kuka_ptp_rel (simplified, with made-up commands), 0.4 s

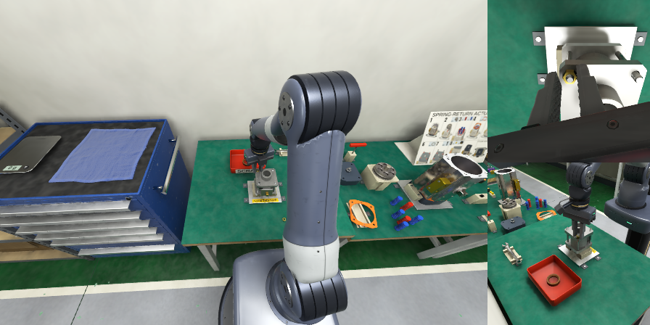R joints -8 36 93 0 51 -8, 491 65 140, 0 0 -100, 29 -96 0, 20. Torso joints 532. Base. Head -3 50. Camera 18 150 753, 64 -3 -77, -5 -100 0

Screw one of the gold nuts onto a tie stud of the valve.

PTP_REL {A1 -0.05, A2 -0.05, A3 0.17, A4 -0.29, A5 -0.38, A6 -47.75}
